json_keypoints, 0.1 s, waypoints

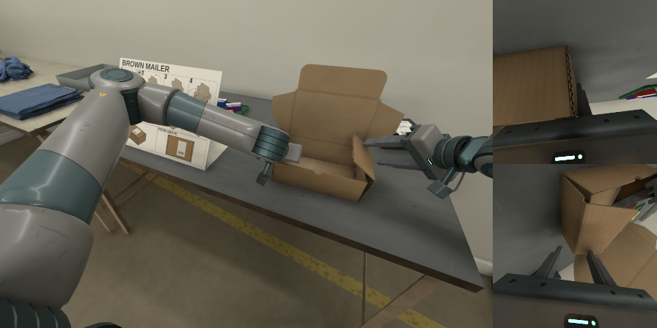R 706 -148 92, 67 50 -55, 1 74 68, 62. L 704 113 20, 77 0 -63, 0 100 0, 9. Base. Head 20 39. Camera 134 29 436, 73 27 -63, 35 -94 0
{"right": {"points": [625.9, -207.7, 158.7, 705.4, -177.9, 64.4, 706.1, -117.3, 120.2]}, "left": {"points": [611.5, 112.4, 96.1, 704.4, 127.2, 20.1, 704.5, 98.0, 20.1]}, "base": [0.0, 0.0, 0.000], "head": [0.357, 0.681]}

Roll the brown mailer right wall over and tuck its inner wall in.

{"right": {"points": [626.6, -163.0, 158.8, 707.0, -146.2, 64.9, 707.5, -88.3, 100.3]}, "left": {"points": [610.4, 110.8, 88.6, 706.1, 125.0, 16.3, 706.3, 98.0, 16.3]}, "base": [-0.1, 0.0, 0.000], "head": [0.352, 0.681]}
